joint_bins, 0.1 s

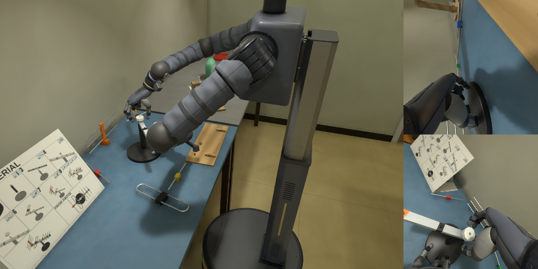R joints 66 14 -86 90 39 -63 51, 540 77 184, -1 -1 -100, 85 52 -1, 47, tips 14 16 124, 24 77 125, 6 79 125, -10 41 60, -21 40 54. L joints 47 29 -106 95 -25 -52 41, 490 57 25, 69 28 -67, -38 92 -1, 46, tips 9 -5 124, 12 -89 125, 6 -44 67, -10 -41 60, -21 -41 55. Torso joints 830. Camera -51 993 792, 27 -79 -55, -95 -32 0

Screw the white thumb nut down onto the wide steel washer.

132 130 125 121 157 144 83 121 128 128 128 128 127 128 128 127 127 128 127 128 128 128 128 128 128 128 129 128 128 128 73 128 131 129 128 125 129 128 129 127 128 128 127 127 127 127 128
